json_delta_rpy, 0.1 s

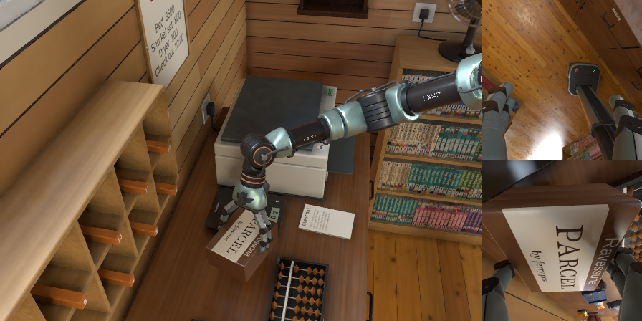R 496 -532 120, 32 18 -93, -42 91 3, 114, tips 0 -67 146, 12 65 147, -12 64 147. L 315 325 462, 0 0 -100, 0 -100 0, 126, tips 0 75 145, 12 -74 147, -12 -74 147. Camera 886 135 1026, -39 -66 -65, -85 53 -3

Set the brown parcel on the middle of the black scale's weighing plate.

{"right": {"position": {"x": -3.1, "y": -7.2, "z": 0.3}, "rotation": {"roll": -0.3, "pitch": 0.2, "yaw": -4.2}, "grip": 0.79}}
